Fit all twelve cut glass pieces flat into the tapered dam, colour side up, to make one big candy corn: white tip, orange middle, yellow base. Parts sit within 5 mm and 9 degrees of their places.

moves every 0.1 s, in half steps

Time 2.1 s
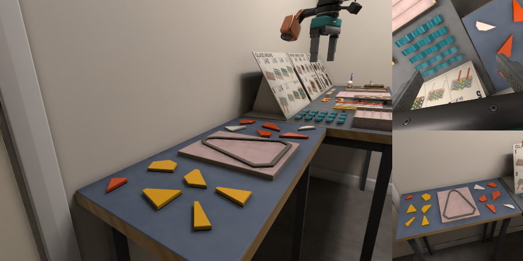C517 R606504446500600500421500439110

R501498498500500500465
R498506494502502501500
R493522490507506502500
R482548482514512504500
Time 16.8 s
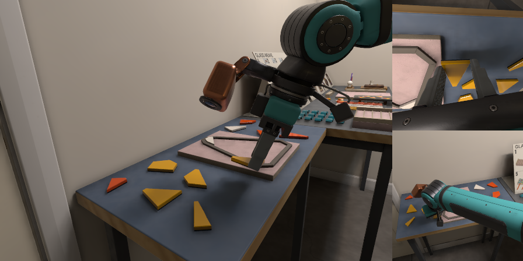C517 R528547350466593512465499406038

R575496610
R570498601502504499500
R565500590502504499500
R551504571
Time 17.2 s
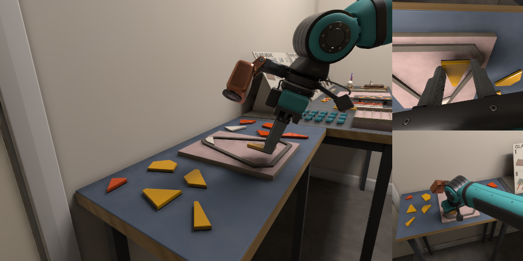C517 R539547367467593513463499407038

R538506552
R523508531
R513508517
hold
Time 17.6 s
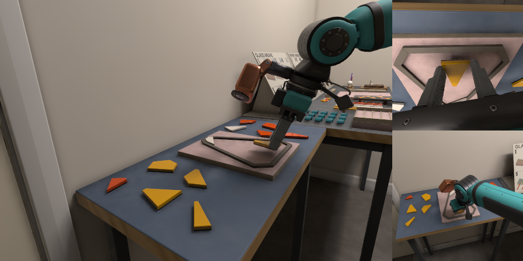C517 R544549374467593513462500407038

R505502503
hold
R502498499
hold
hold
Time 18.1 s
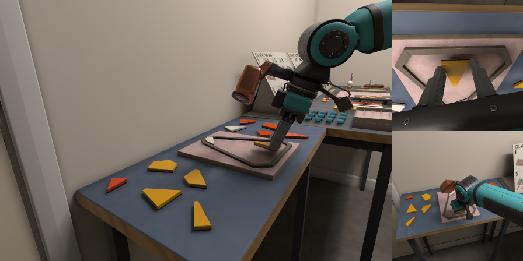C517 R544549374467593513462500407038

R502498499
R504500499501502502500
R504504499
R504506499
R502508499
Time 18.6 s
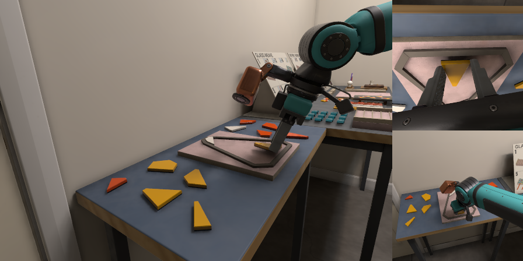C517 R544550374467593514461500408038

R502508499
R502506499
R504502499
R506498498
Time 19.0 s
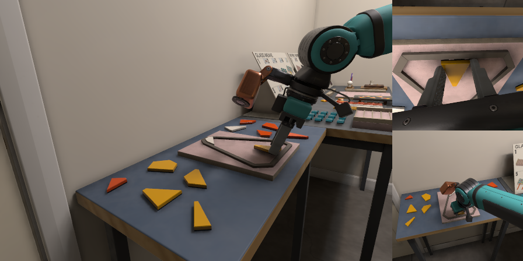C517 R544552374467593514461500408038

hold
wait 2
R502498499
hold
R502498499500500500510
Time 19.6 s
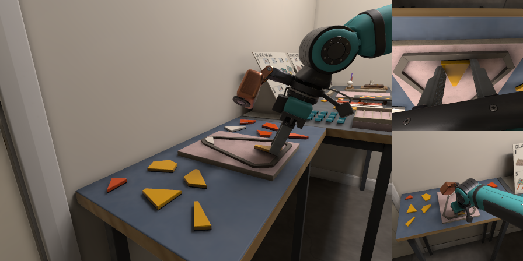C517 R545552374467593514461500408038

R502498499500500500506
hold
hold
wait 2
R502482499500500500528
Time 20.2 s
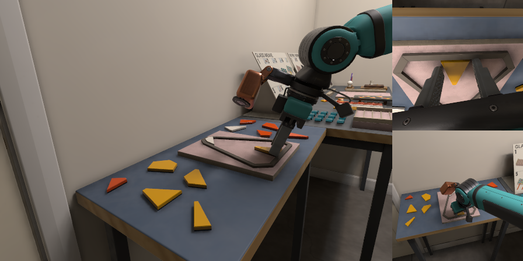C517 R545552374467593514461500408044

R499470498
R485468492500498500500
R464478483
R434492471500494500500
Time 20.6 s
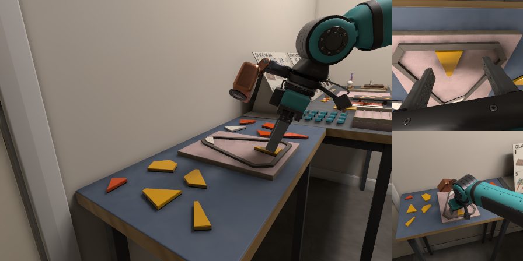C517 R541548372467593514462500407072

R407496460501492502500
R388498451501490502500
R376498446501490502500
R370498443501490502500
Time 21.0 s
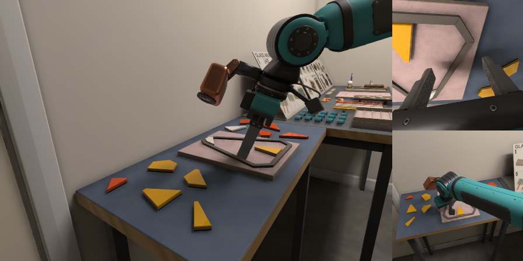C517 R522548365466593512467500406072

R370498445501490502500
R379498449501492502500
R393500453499492502500
R417504463499494502500
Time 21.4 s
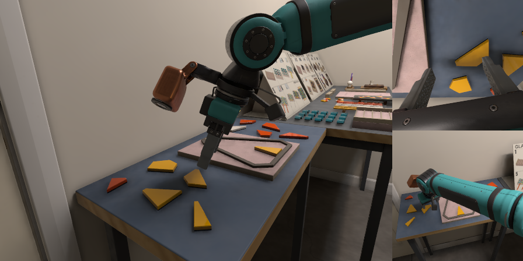C517 R502548356465593511472501404072

R440508473499494504500
R467510485
R483508492501498502500
R495506497
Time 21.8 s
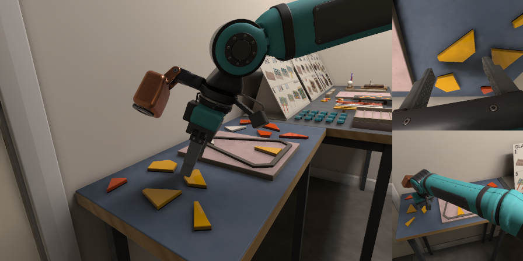C517 R496550354464593510474500404072

hold
hold
hold
R502506499
R502518499
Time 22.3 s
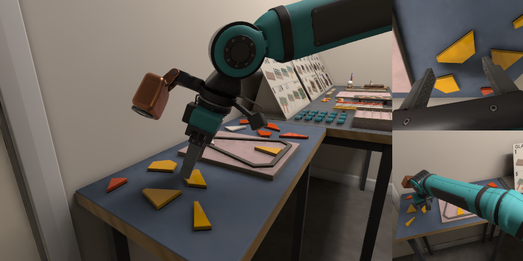C517 R496551353464593510474500404072

R502524499500502500500
R504524499
R504516499
R504510499
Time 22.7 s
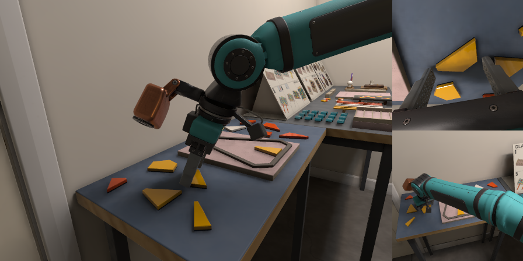C517 R496555353464593510473500404072

hold
hold
hold
R502496499501500502460
R502496501501500502460
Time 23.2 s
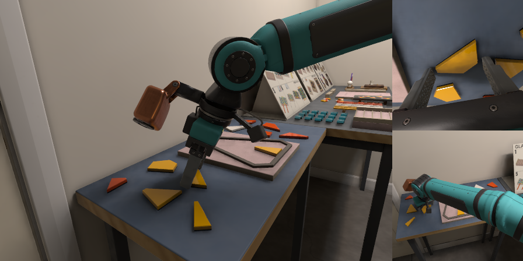C517 R496556353464593510473500404068

R502496499501500502460
R502498499500500500490
R502498499500500500490
R502498499500500500490
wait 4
R504480501
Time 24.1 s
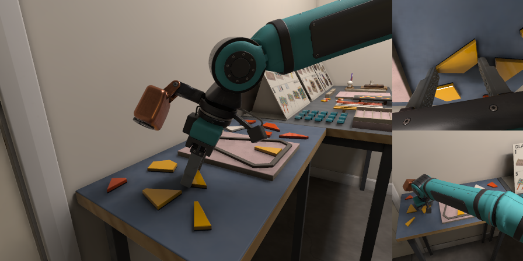C517 R495556353464593511473500404060

R506462500500498500500
R516450504500488500500
R529450508500474500500
R550462515500452500500
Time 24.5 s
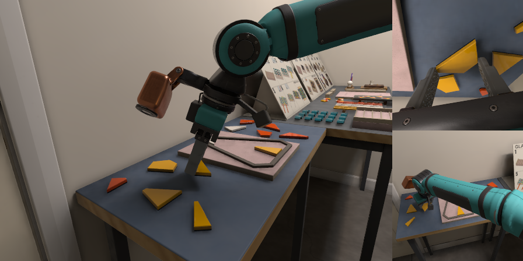C517 R498549354463593508481501402060

R570472520500436500500
R583484522498420501500
R593492526498414501500
R595496527500408500500
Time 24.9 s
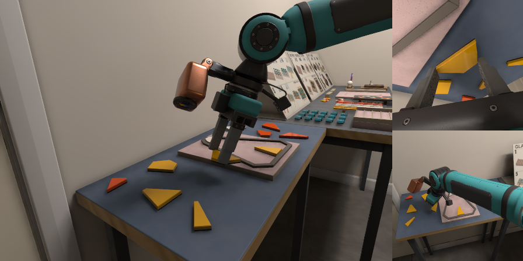C517 R511547358463592491526501403060

R597496527500408500500
R590498524499414498500
R581500521499424498500
R563504517499440498500
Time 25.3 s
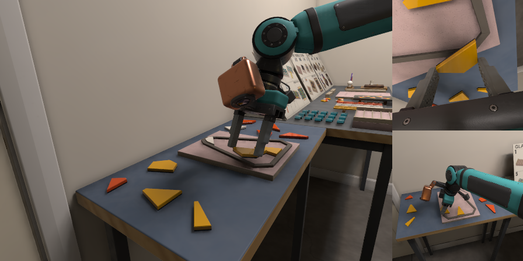C517 R526547362471592475568501426060

R548508514499456498500
R531510508499472498500
R518510505
R509506502
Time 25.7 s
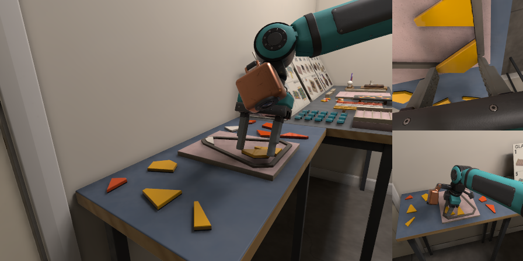C517 R530549364476592470579500438060

R504500501502498499500
R502498499
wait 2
R502498499
R502500499498498501500
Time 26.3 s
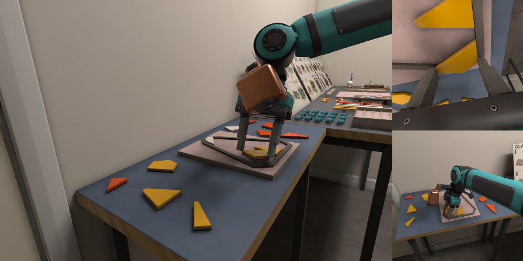C517 R530549364477593471579501439060

R501502498
R502506499
R502508499
R502508499
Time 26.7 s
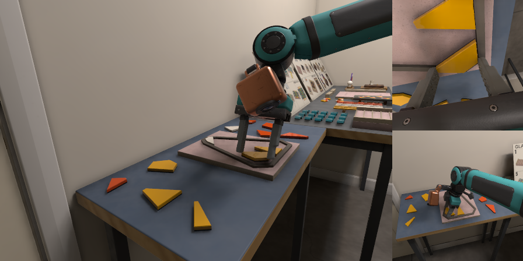C517 R530551363477593470580500440060

R503506497
R505502495
R505498495
hold
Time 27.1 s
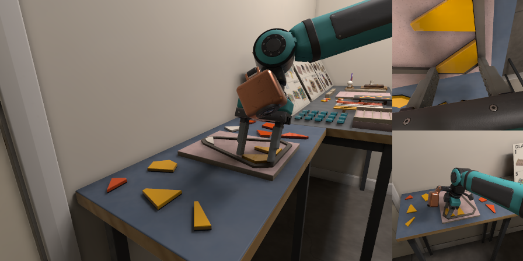C517 R530552363477593470580500440060

hold
hold
R502498499500500500510
R502498499500500500506
hold
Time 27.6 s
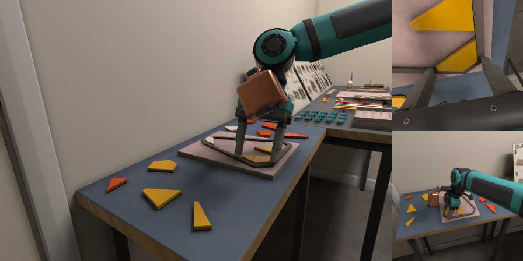C517 R530552363477593470580500440066

hold
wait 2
R504482499
R503470503
R501468518500502500500
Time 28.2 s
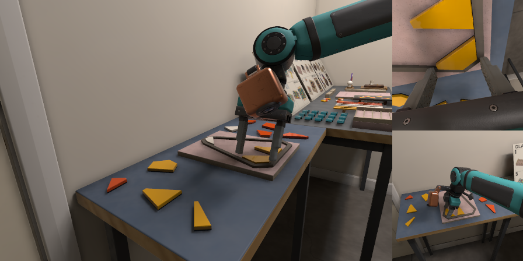C517 R531550363477593470580500440066

R499480540500506500500
R497492569500510500500
R496496595502512499500
R496496618502514499500
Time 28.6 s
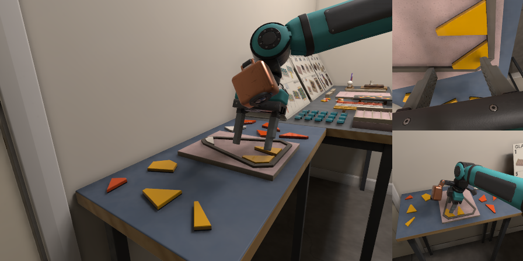C517 R530548370476593471578500437066

R493496631502514499500
R493498637500516500500
R494498639500516500500
R493498637502518499500
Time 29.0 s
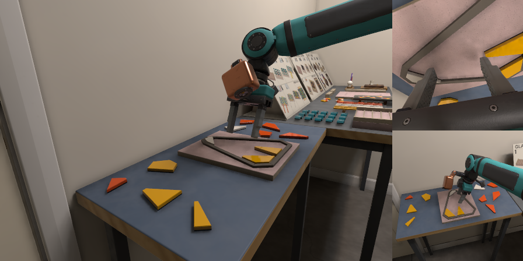C517 R528548394474593473571500430066

R493498637502518499500
R493496637502518499500
R493498637502516499500
R495500628502514499500
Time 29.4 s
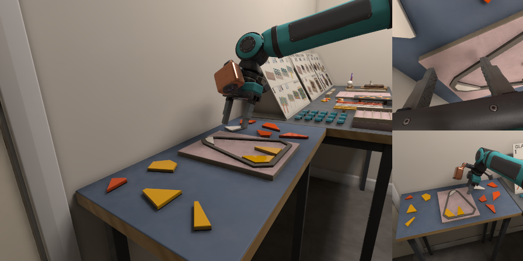C517 R527547417472593476564499423066

R495502614501514502500
R496504588501510502500
R499506563501508502500
R500508537
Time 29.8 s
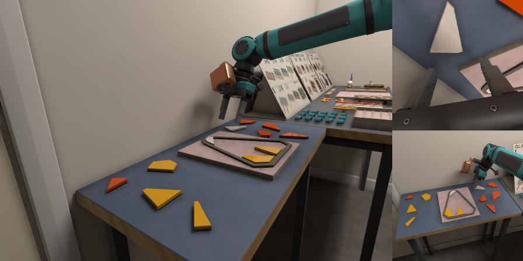C517 R526548434470593477559499419066

R502510520
R503504510502502499500
R503502503
hold
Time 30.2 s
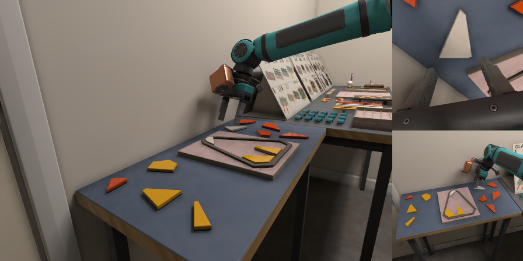C517 R526550437470593478558500418066

hold
R500508500501500502497
R500518500
R500524500
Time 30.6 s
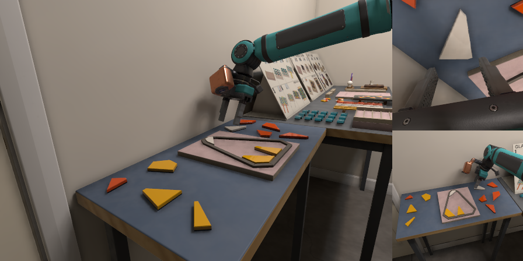C517 R526551437469593479557500418063

R502524499
R502516499
R502510499
R502504499
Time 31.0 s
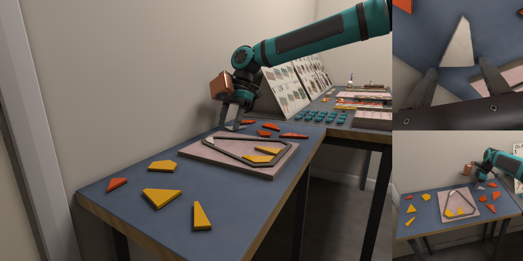C517 R525555437469593479558500418063

hold
hold
hold
R502498499500500500460
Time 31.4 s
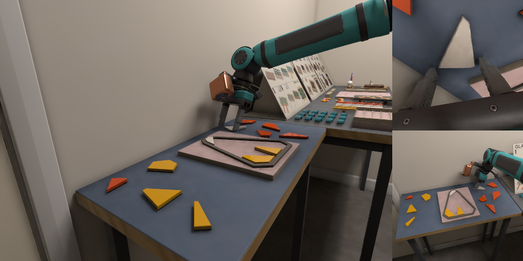C517 R525556436469593479558500418063

R502498499500500500460
R502498499500500500460
R504496499500500500490
R504496499500500500490
R504496499500500500490
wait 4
R502480499500502500500
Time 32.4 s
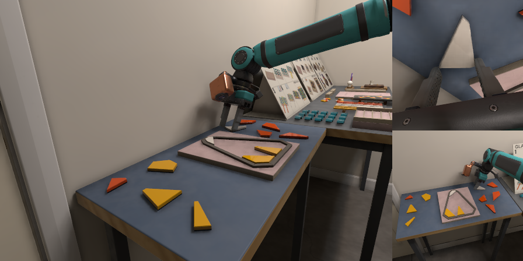C517 R526556436469593479558500418051

R504464499500504500500
R508450491500514500500
R516452483500528500500
R526462468500552500500
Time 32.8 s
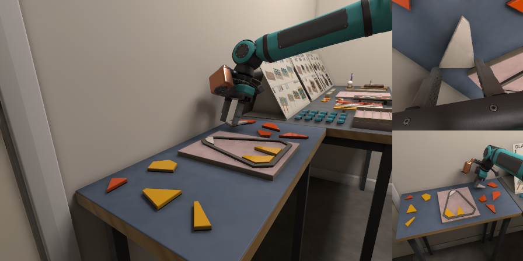C517 R526550435468593481552500414051

R536472457500570500500
R541484447500586500500
R543490438501594502500
R538496435502598501500
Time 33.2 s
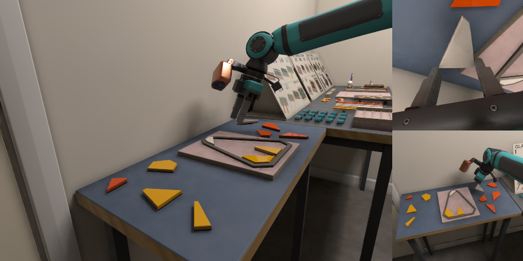C517 R532547428464593496509499400051

R533496432502598499500
R518496432500596500500
R502496435500596500500
R480496443500596500500
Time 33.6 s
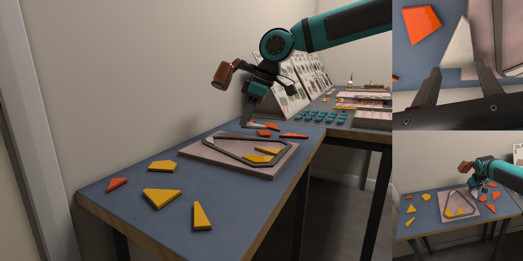C517 R536546417467593516455500411051

R460498453500596500500
R443498466500598500500
R434498473500600500500
R435498475500596500500
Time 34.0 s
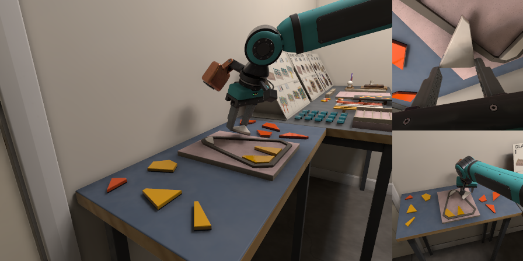C517 R527547410481593531414500449051

R442500473500590500500
R457502473500574500500
R474504474500556500500
R488508480500536500500
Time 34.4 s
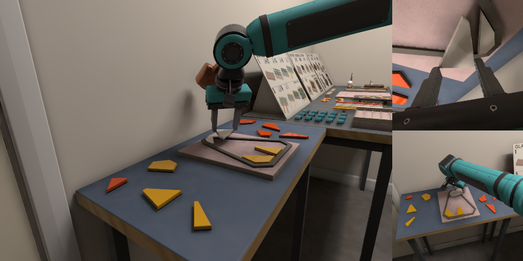C517 R519547406497593536400500492051

R496510487500520500500
R500506492500510500500
hold
hold
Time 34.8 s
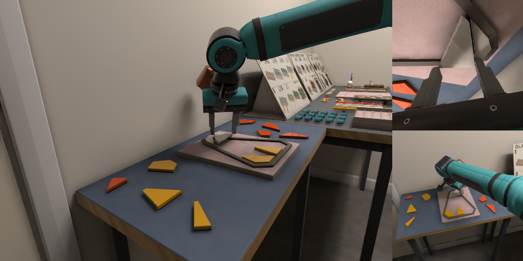C517 R518549404501593536400500501051

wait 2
R502500501
R502502501
R504508499
R504508499
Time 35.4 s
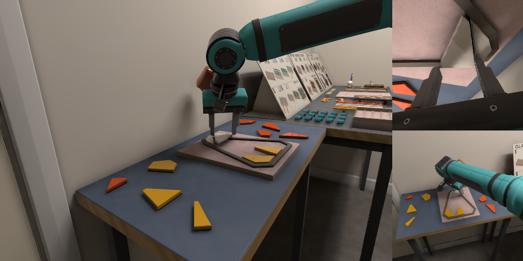C517 R518549404501593536400500502051

R500508500
R497502503
hold
hold
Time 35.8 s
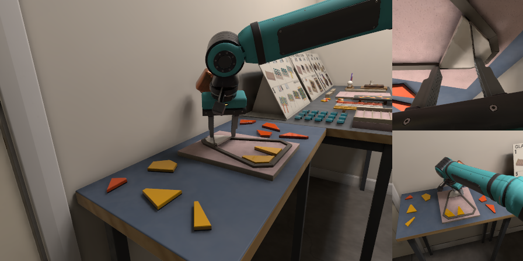C517 R517551404501593536400500502051

hold
R502496501500500500510
R502498501500500500506
hold
